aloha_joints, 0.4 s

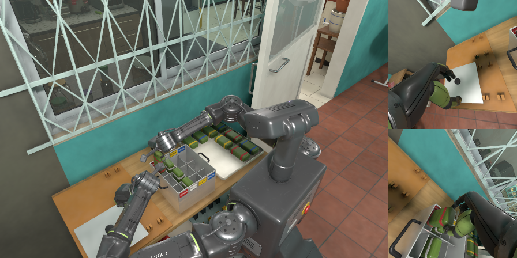R joints 103 -2 -105 78 61 -87 85, 559 42 222, 8 -25 -97, 99 -11 11, 33, tips 15 14 124, 15 79 125, 6 46 63, -10 43 56, -22 42 51. L joints 94 71 -91 132 56 -83 79, 432 283 218, 1 0 -100, -96 -28 -1, 50, tips 15 -14 124, 24 -79 125, 7 -79 125, -10 -40 66, -22 -39 60. Torso joints 338. Base. Camera -184 574 1089, 55 -56 -62, -72 -70 -1
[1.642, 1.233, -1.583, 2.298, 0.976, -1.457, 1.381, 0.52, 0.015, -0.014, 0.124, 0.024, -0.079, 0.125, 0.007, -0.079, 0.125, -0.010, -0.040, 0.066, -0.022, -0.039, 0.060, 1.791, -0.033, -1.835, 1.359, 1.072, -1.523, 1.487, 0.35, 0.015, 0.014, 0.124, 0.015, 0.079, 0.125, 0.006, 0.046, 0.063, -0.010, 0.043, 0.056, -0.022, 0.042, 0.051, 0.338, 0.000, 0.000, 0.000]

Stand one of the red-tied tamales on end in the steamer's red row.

[1.636, 1.234, -1.586, 2.299, 0.968, -1.453, 1.385, 0.52, 0.015, -0.014, 0.124, 0.024, -0.079, 0.125, 0.007, -0.079, 0.125, -0.010, -0.040, 0.066, -0.021, -0.039, 0.059, 1.575, -0.027, -1.774, 1.341, 0.849, -1.554, 1.498, 0.19, 0.016, 0.022, 0.123, 0.016, 0.070, 0.124, 0.006, 0.045, 0.063, -0.010, 0.043, 0.056, -0.022, 0.042, 0.051, 0.340, 0.000, 0.000, 0.000]
